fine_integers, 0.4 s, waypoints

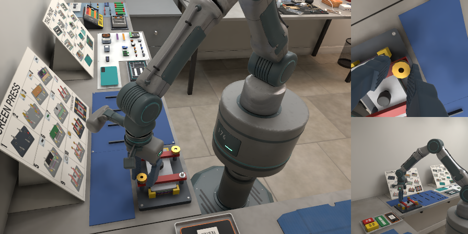R 586 108 61, 3 -3 -100, 54 -84 4, 33. Base. Camera 754 541 657, -41 -65 -64, -87 49 6
58568,10847,6087,29771,8797,239,3294,0,0,0

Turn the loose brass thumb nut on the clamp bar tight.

59561,11377,6063,24819,18659,370,3294,-7,28,4
